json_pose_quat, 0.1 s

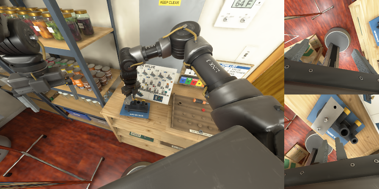R 533 -106 1018, 1 0 -100, 41 -91 0, 19. L 436 196 1232, -10 10 -99, 25 -96 -13, 110. Head -20 48. Camera 124 -27 1512, 63 -23 -74, -34 -94 0
{"right": {"position": [0.533, -0.106, 1.018], "rotation": [0.001, 0.977, 0.212, 0.003], "gripper": 0.019}, "left": {"position": [0.436, 0.196, 1.232], "rotation": [0.058, -0.989, -0.128, 0.041], "gripper": 0.110}, "head": [-0.349, 0.838]}

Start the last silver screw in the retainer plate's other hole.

{"right": {"position": [0.525, -0.130, 1.017], "rotation": [0.000, 0.957, 0.292, 0.000], "gripper": 0.022}}
